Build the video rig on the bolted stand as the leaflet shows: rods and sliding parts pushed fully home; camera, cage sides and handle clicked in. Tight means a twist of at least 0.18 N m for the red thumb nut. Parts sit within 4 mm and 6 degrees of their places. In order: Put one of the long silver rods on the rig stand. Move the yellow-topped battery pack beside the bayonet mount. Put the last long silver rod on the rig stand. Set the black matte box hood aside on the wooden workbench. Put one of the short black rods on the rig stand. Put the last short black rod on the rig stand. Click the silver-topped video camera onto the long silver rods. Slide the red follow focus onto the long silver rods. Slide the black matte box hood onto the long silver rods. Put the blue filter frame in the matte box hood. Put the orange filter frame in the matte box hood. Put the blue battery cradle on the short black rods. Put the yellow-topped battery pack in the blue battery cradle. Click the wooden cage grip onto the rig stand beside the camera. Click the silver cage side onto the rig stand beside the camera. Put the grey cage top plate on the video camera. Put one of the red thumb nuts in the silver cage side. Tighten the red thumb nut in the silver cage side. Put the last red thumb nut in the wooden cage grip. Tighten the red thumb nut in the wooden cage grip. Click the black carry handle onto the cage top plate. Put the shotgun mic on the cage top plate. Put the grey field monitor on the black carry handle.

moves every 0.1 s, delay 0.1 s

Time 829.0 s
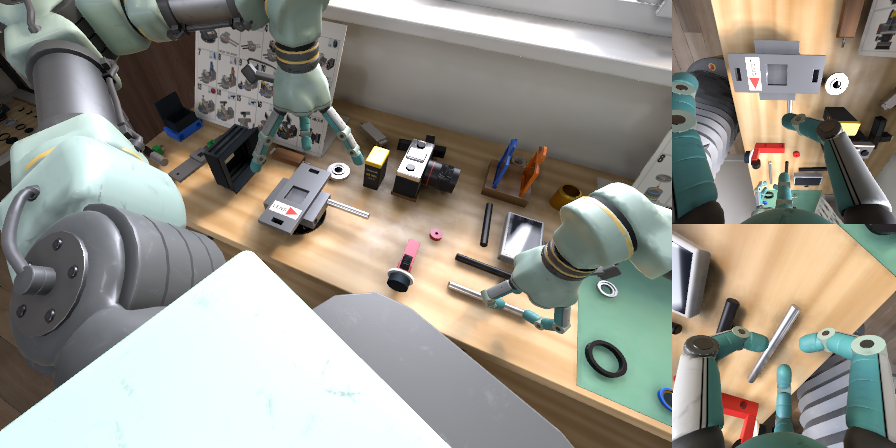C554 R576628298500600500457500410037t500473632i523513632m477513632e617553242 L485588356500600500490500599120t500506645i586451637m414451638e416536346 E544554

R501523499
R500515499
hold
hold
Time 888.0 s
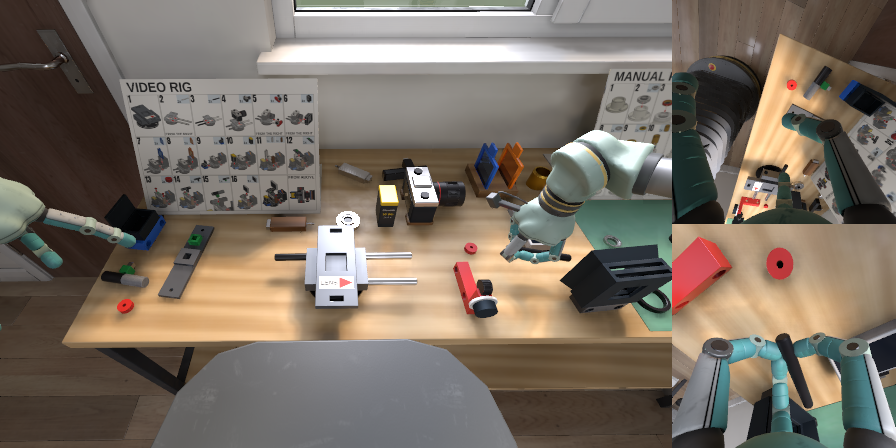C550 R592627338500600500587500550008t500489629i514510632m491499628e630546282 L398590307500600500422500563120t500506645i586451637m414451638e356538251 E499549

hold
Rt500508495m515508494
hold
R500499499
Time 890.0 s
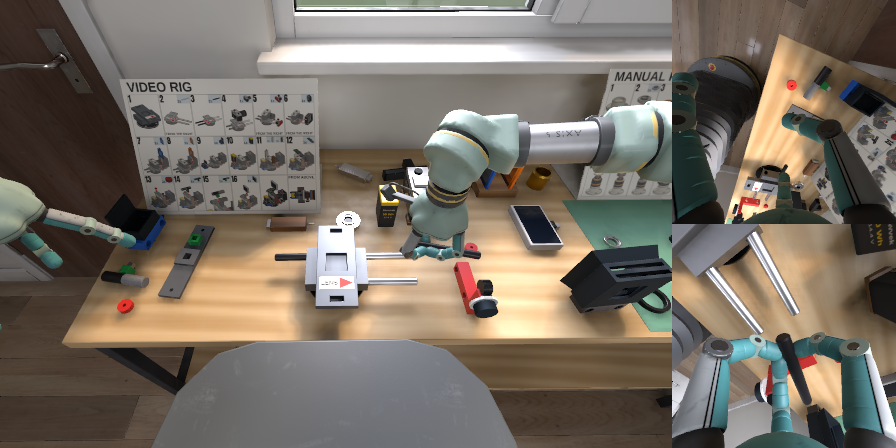C550 R538616331502600500586498551008t500489629i514511633m492499628e604541307 L398590307500600500422500563120t500506645i586451637m414451638e357538251 E499549

R438499491500499500500
R438499491
R437498491
R437499490500499500500
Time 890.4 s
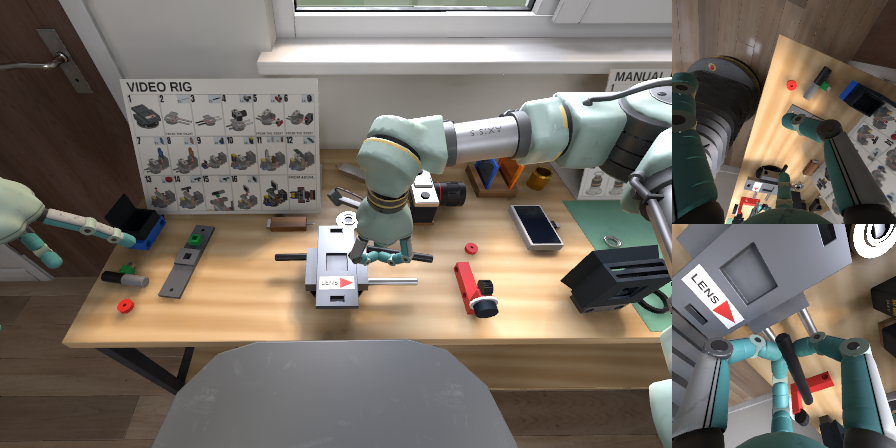C550 R516616328503600500585498552008t500489629i515510633m492499628e585542317 L398590307500600500422500563120t500506645i586451637m414451638e357538251 E499549

R437499490
R438499491
R438499491i481481481m515501489
R438498491500499500500
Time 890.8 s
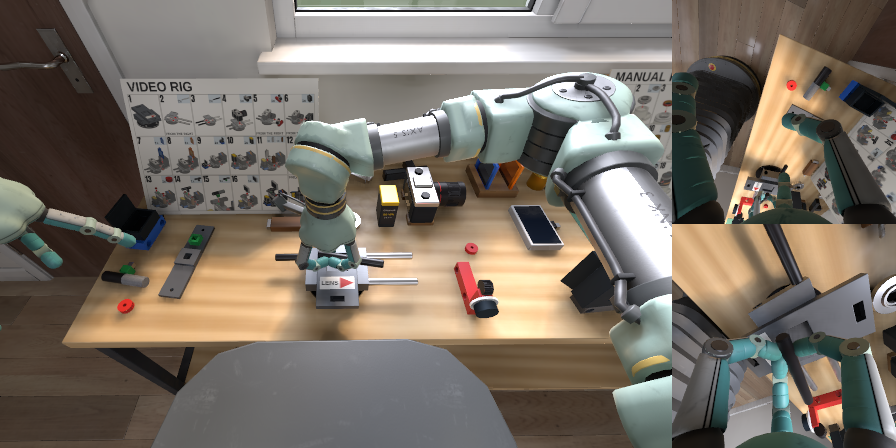C550 R494616325503600500585497553008t500489629i515510633m492499628e564544322 L398590307500600500422500563120t500506645i586451637m414451638e357538251 E499549

R437498490
R437498490
R438500491501499500500
R441506491
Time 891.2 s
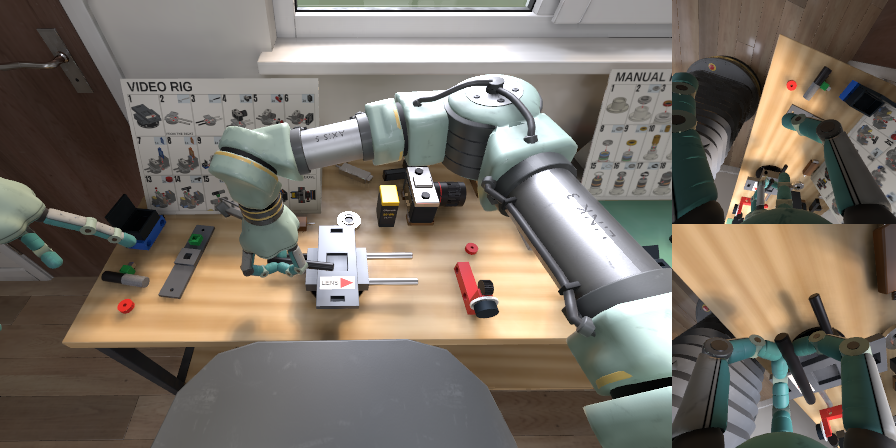C550 R471616322504600500585497553008t500489629i515509633m492499628e541544322 L398590307500600500422500563120t500506645i586451637m414451638e357538251 E499549

R447516492
R465531494500499500500
R484541497
R506534499
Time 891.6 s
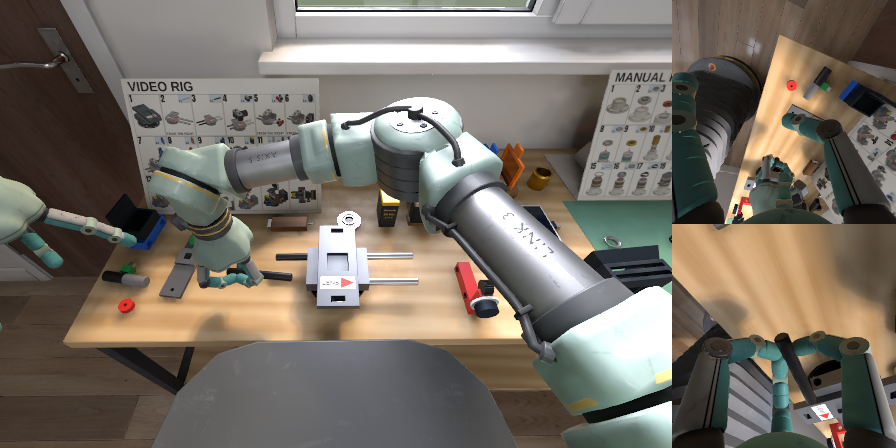C550 R455623320505600500584496554008t500489629i515509633m492499628e522548317 L399590307500600500422500563120t500506645i586451637m414451638e357538251 E499549

R517520499
R517507500
R510501499i481481481m516502489
hold
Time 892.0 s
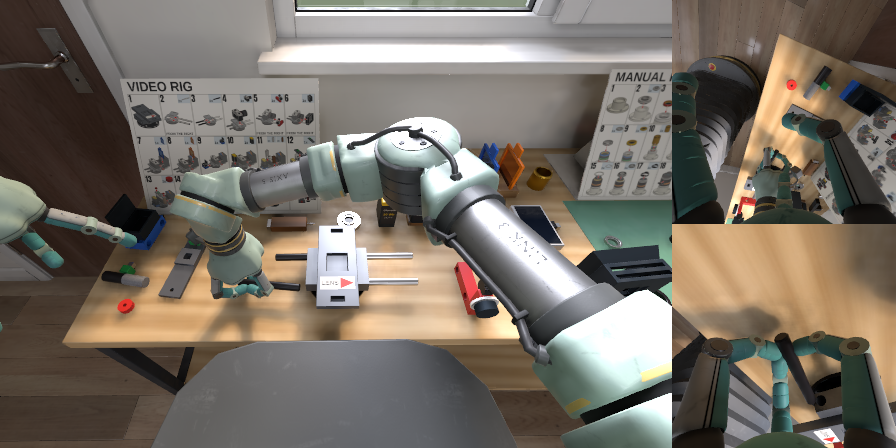C550 R458631320504600500584497555008t500489629i515509633m492499628e524554317 L399590307500600500422500563120t500506645i586451637m414451638e357538251 E499549

hold
hold
hold
hold
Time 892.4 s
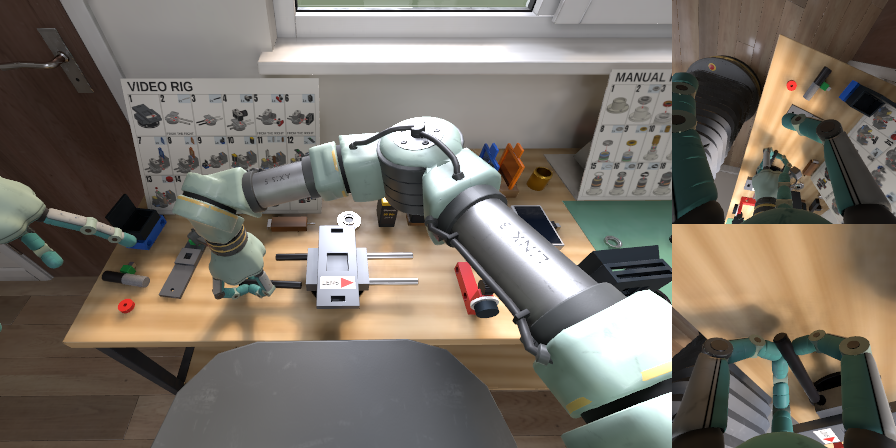C550 R459631320504600500584496555008t500489629i516508633m493499628e525554318 L399590307500600500422500563120t500506645i586451637m414451638e357538251 E499549

hold
hold
R502498499
hold
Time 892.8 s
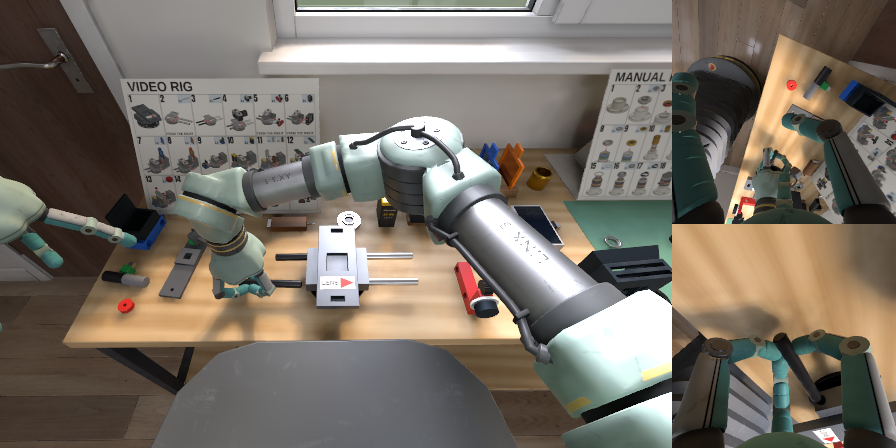C550 R459631320504600500584497554008t500489629i516508633m493500628e525554318 L399590307500600500422500563120t500506645i586451637m414451638e357538251 E499549

hold
hold
R504499499500498499500
R507499499500497498500
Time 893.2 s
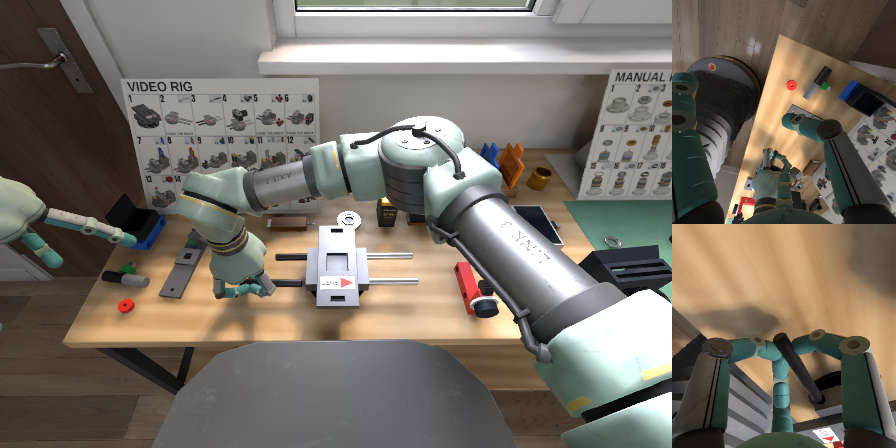C550 R459631320504600500584497555008t500489629i517508633m493500628e525554318 L399590307500600500422500563120t500506645i586451637m414451638e357538251 E499549

R508499499500497498500
R508499499i479482480m515502490
R507499499
R507499500
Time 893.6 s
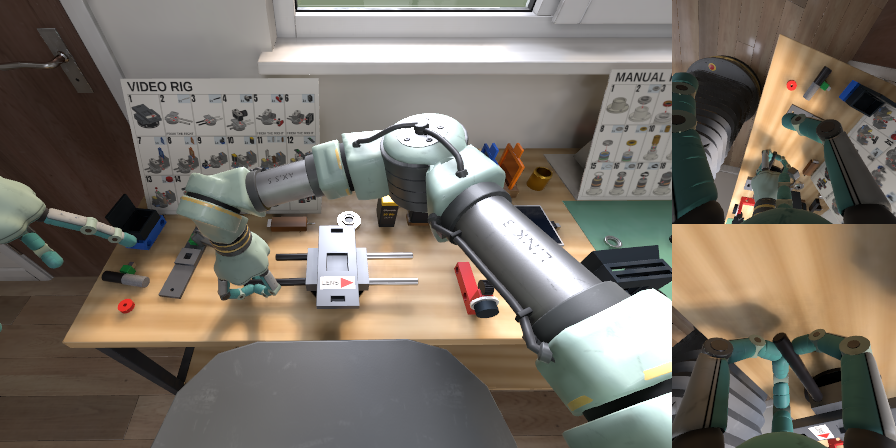C550 R461631320506600500582495557008t500489629i517508633m493500628e526554318 L399590307500600500422500563120t500506645i586451637m414451638e357538251 E499549

Re504504501
hold
hold
hold
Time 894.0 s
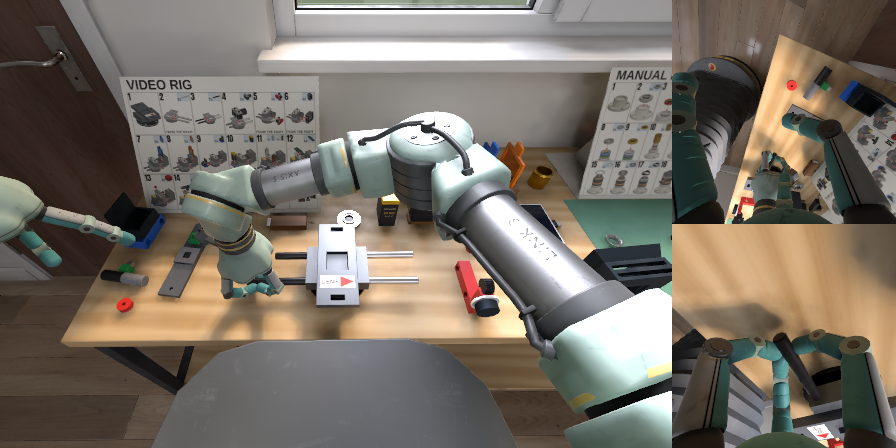C550 R463630320506600500582495557008t500489629i517508633m493500628e527553319 L398589307500600500422500563120t500506645i586451637m414451638e357537251 E499549

hold
hold
R510499499
R520499499
R528499500
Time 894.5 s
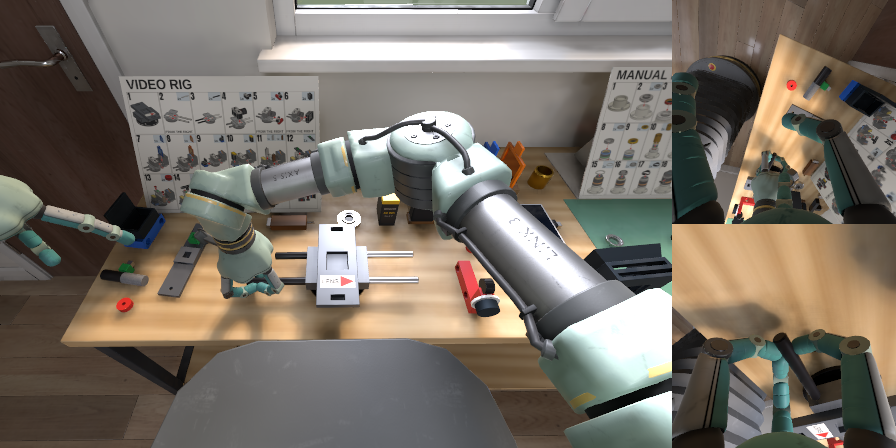C550 R463630320506600500582495557008t500489629i517508633m493500628e528553319 L399588307500600500422500563120t500506645i586451637m414451638e357537251 E499549

R530498500
R525498500
R518499499
R513499499
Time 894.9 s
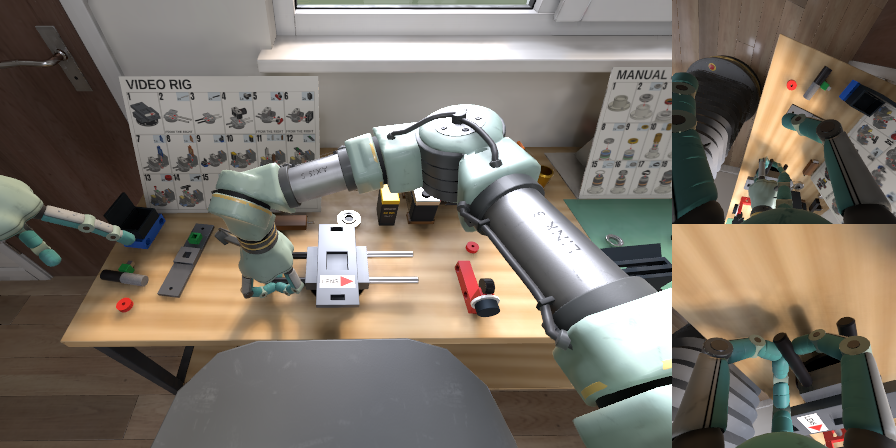C550 R472630320506600500582495557008t500489629i517508633m493500628e537552321 L399588307500600500422500563120t500506645i586451637m414451638e357537251 E499549

R511499499
hold
hold
hold
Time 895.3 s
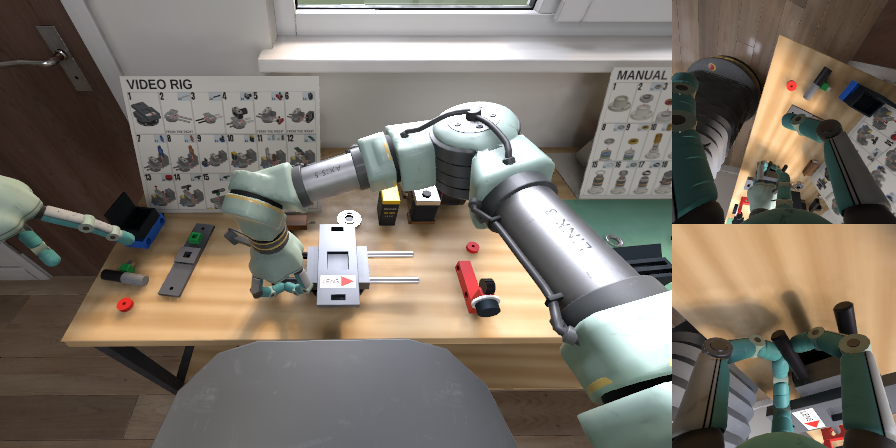C550 R476630320506600500582495557009t500489629i518505632m493499628e541552322 L399589307500600500422500563120t500506645i586451637m414451638e358538251 E499549

Ri476487480m515503491
hold
hold
R503499499t500505497i486492492m507499496
R501499499t500499500i499499500m501500500
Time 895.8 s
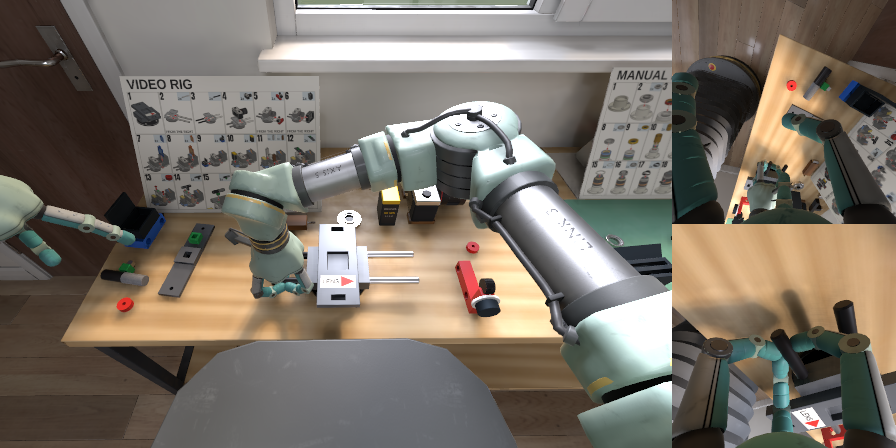C550 R476630320506600500582495557009t500489629i519505632m493499628e541552322 L399588307500600500422500563120t500506645i586451637m414451638e358537251 E499549

Rt500498500i501500500m499501500
Rt500498500i501501499m498502500
Rt500497500i502501499m496503500
Rt500491502i504505499m489509502
